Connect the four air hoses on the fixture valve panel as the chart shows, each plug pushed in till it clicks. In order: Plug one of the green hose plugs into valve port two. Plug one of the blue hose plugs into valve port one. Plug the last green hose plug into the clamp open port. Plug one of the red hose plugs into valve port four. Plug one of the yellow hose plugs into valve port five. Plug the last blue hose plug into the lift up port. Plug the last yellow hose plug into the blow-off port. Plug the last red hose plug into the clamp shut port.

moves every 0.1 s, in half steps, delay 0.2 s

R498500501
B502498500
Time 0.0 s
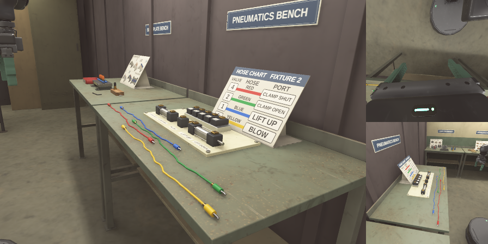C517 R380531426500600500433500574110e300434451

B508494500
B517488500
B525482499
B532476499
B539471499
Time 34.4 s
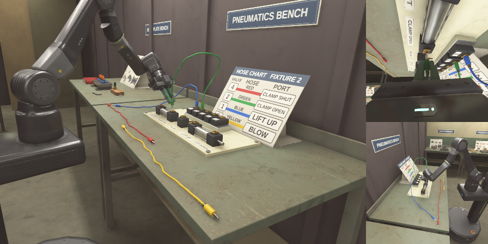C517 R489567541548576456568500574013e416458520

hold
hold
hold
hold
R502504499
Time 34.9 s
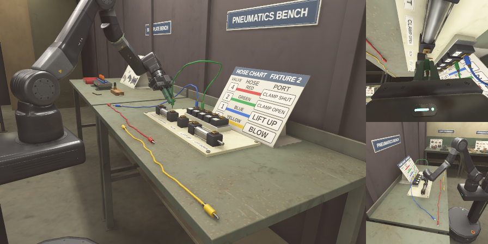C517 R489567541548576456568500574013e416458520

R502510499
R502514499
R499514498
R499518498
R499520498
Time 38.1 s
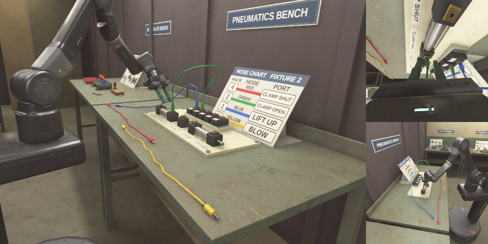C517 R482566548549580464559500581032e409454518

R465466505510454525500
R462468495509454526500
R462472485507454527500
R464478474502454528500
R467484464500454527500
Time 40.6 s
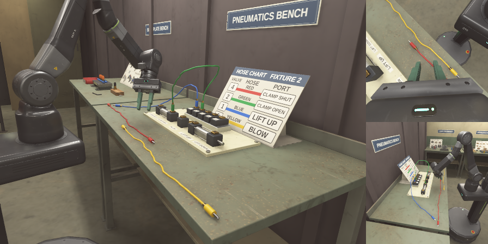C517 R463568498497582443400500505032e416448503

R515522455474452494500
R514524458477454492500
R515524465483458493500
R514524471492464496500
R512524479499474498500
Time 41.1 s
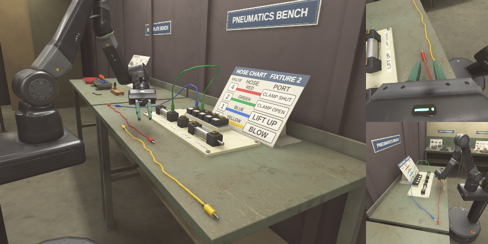C517 R466574488525568431406500466032e418452508

R510522486500484500500
R504514492
hold
R497498500502500499500
hold
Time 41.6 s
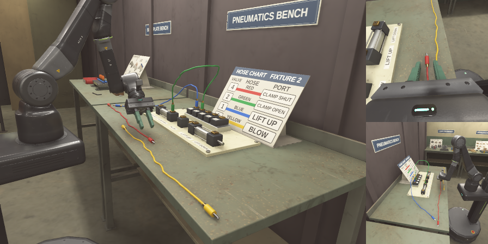C517 R469580483540564435415499448032e424455509

hold
R512514482500502500500
R520528466
R522538465499502498500
R515538472
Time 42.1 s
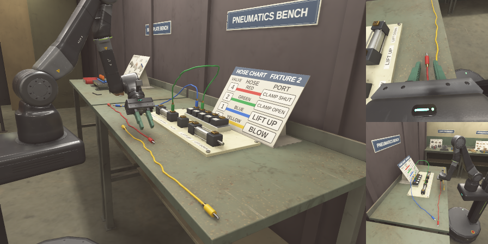C517 R470581482540565435415500448032e425456508

R508530484
R503520490
R500510497
R499506498
hold
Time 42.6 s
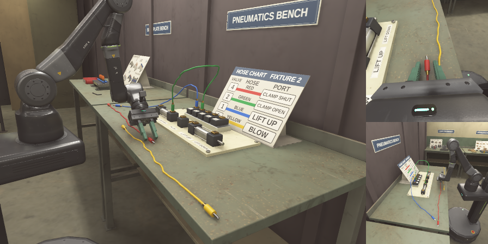C517 R474590476539564434414500449032e436463508

hold
R497500500500500500468
hold
hold
hold
hold
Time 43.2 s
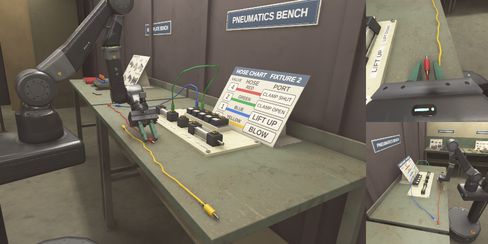C517 R474590476540564434414500449020e437464508

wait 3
R504478499501502502500
R511456502504504502500
R525442507515508507500
R538442512525512514500
R553448519536516519500
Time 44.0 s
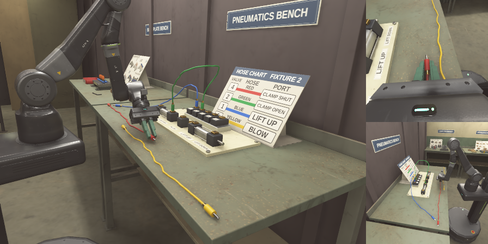C517 R475586476538565434413500450013e434460506

R560454526543516519500
R565458533546516519500
R567462536548516520500
R569468542550516519500
R571470545549516517500
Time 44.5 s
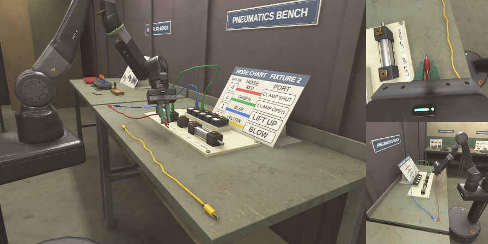C517 R489573481518588456407500462013e426449491

R571472548548516515500
R570474551551516513500
R571476555553516512500
R570478558551516510500
R568482562551516510500
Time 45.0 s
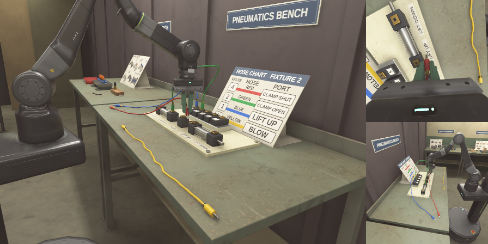C517 R509565494501600498403500477013e434452484

R568484565552516507500
R567486570553516506500
R561490572552516505500
R551500572541514503500
R538510564526512501500
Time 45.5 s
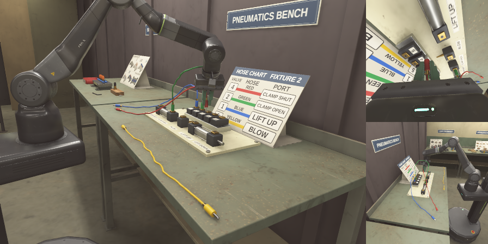C517 R529560511496590544400500491013e449462480

R522520548513506501500
R509524530
R502516513
R497506502
hold
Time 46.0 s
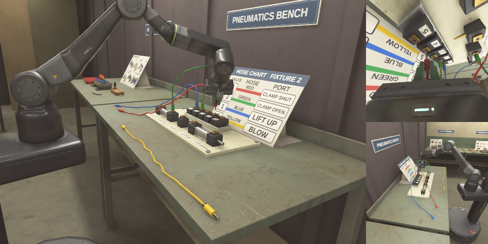C517 R539564525499578563400500498013e458472482

hold
hold
hold
R496498501
R494498502
hold
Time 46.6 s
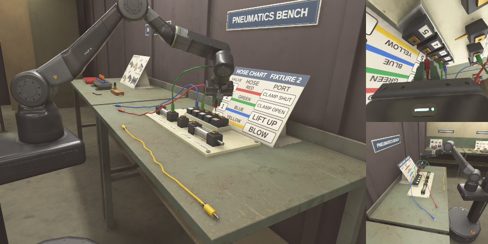C517 R539564525499578563400500498013e457472482

hold
hold
R498506501
R498512501503500500500
R498516501
R497514500
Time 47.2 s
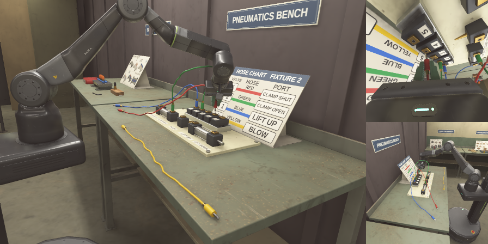C517 R538565525499578563400500498013e457472482

R497516500
R497520500
R497522500
R498526501497502500500
R497522502
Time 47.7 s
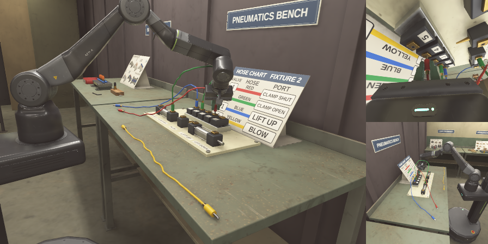C517 R538569526499577564400500498013e459474482

R497524502496500501500
R497528502
R497522502
R497526502
hold
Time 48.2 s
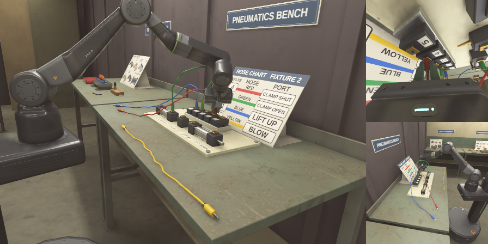C517 R538572526500577564400500499013e460475482

R497520502
R497514502
R497512502
hold
hold
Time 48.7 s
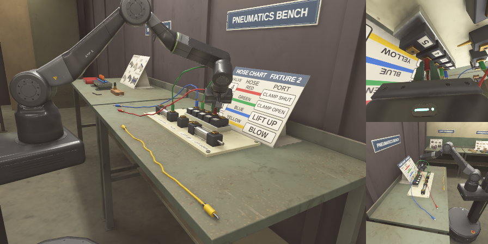C517 R538572526499577564400500499013e460475482

R498506501498500501500
R498500501500500500519
hold
R498498501
hold
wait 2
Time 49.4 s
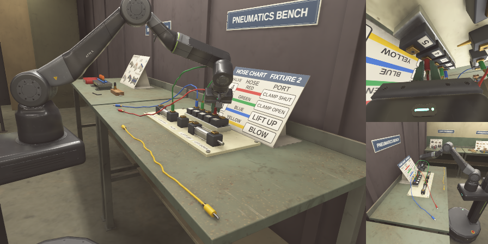C517 R539572526499577564400500499032e460475482

R495496496
R491492477
R484486457500502500500
R473482445498512501500
R461482445496522501500
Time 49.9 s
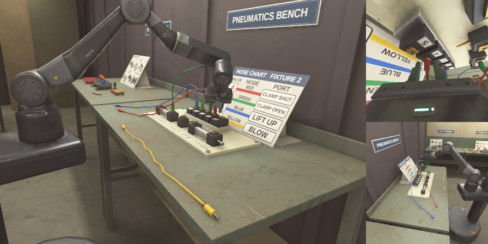C517 R538571524499577564400500499032e460474481

R456484448486534500500
R456490455476542505500
R455492464473546507500
R451494466471546508500
R448496468474546511500
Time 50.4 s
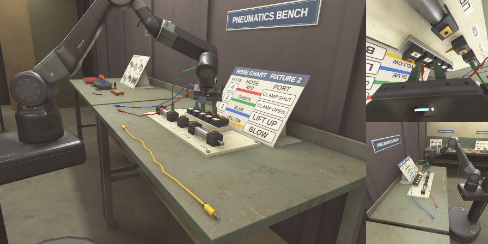C517 R529568510512583555403500523032e448460476

R448498471473546514500
R444498473474546516500
R441498476476546517500
R439500477479548519500
R439500480481548521500
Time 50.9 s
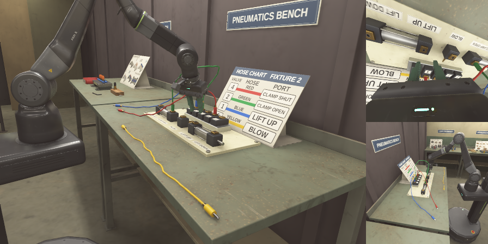C517 R514567501519595524424499564032e432449481

R437502484482546523500
R435502485483546524500
R435502487487546526500
R434504490490546527500
R432504494492546527500
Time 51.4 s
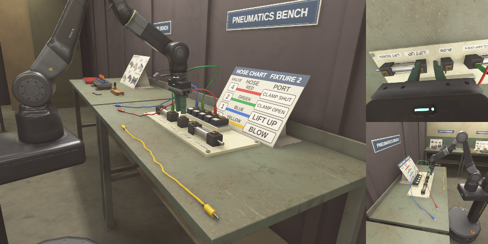C517 R499567497506600503454500589032e427447483

R433504496494546526500
R433504499495546528500
R434506500499546530500
R433508503504546529500
R435508505505546528500
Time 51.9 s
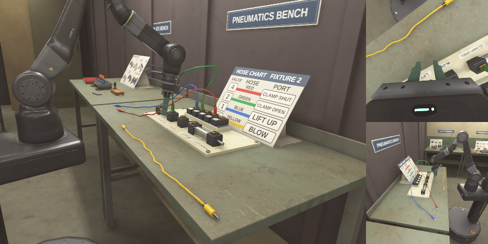C517 R480569495479598500500500600032e427447484

R437506508505546528500
R438506510508546529500
R438508512511546526500
R439510514515548524500
R440510516516548523500
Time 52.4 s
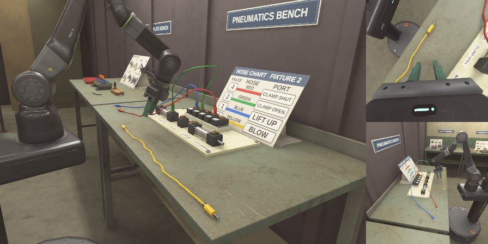C517 R465571497459590516538500593032e428447481

R444510515518546522500
R446512517519546521500
R449514519521546519500
R457516518519540516500
R466516514517532510500
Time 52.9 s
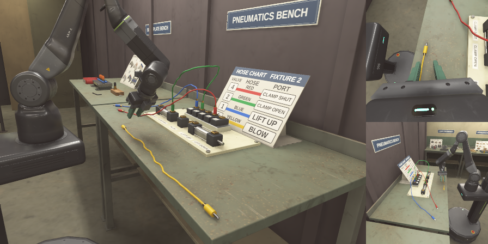C517 R450574501456576548574500568032e430448475

R475518510512522506500
R481518508505512504500
R489512505501504502500
hold
hold
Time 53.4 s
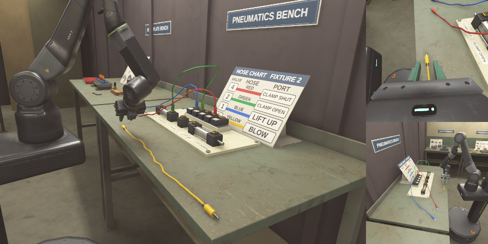C517 R442579505465565568589500546032e436451471

hold
R488514518502494499500
R479528537502490499500
R479538539500492500500
R484538529500494500500
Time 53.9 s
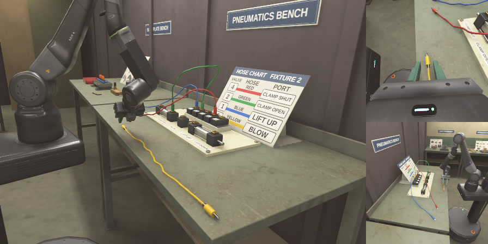C517 R440582508463564567588500548032e438452473

R489532515
R495522506
R497512502
hold
hold
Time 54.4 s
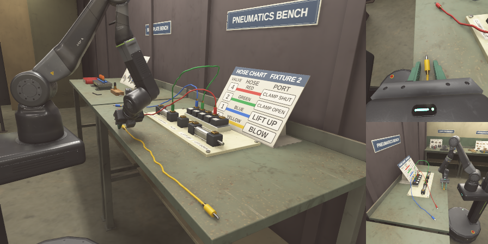C517 R437590513460564566586500551032e445459480

R500500500500500500468
hold
hold
R497498500
hold
hold
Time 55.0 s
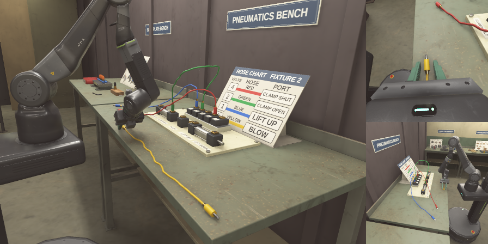C517 R438590513460564566586500551016e446460480

hold
hold
R501478494
R508458487498496497500
R517452476491482491500
R526456467484470487500
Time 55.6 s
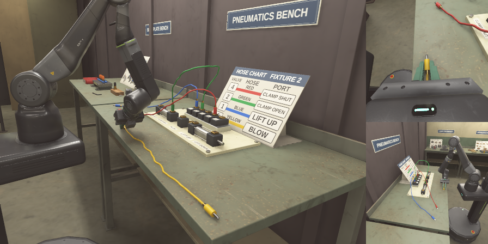C517 R438587513460564566586500551013e442456478

R537458459478464483500
R545462453477460477500
R554466452478458476500
R560470453478458476500
R564474455480458472500
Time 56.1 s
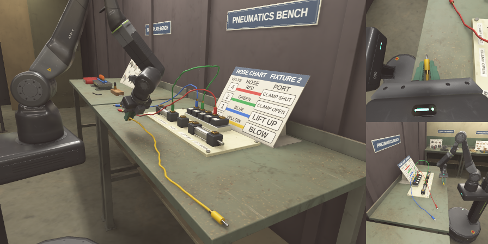C517 R448576502455579541567499574013e428447478

R567476460484458470500
R571478465486458470500
R575480467486458470500
R578482472490458468500
R581482479494458467500
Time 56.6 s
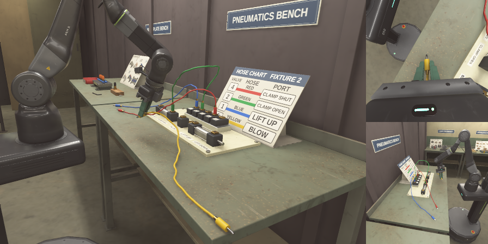C517 R464570492465592515538499593013e424445479

R582484484496458466500
R583484490497458468500
R584486497501458467500
R584488501503458466500
R582488508506458467500
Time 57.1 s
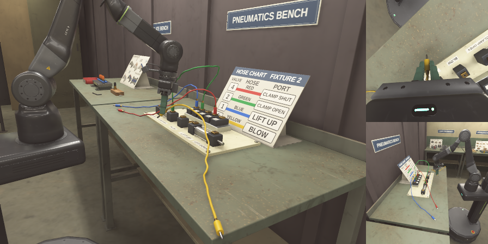C517 R486565487490600501500499600013e423444479

R582488515507460468500
R581490521510460469500
R582492525512458469500
R578492530515458470500
R575492537519458472500
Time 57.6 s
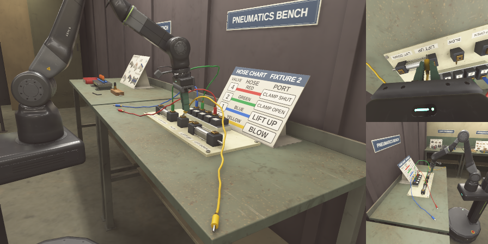C517 R508563490518598508462499593013e427446479

R572494542520460473500
R570496546521460475500
R565496550523458477500
R561498552525460480500
R555504554523470484500
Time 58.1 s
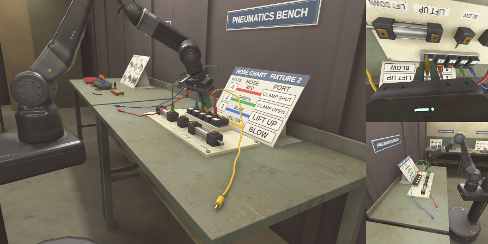C517 R529561500534588533430500572013e436451477

R549508551516482488500
R536512541510492493500
R521514527
R508510511
R501502504
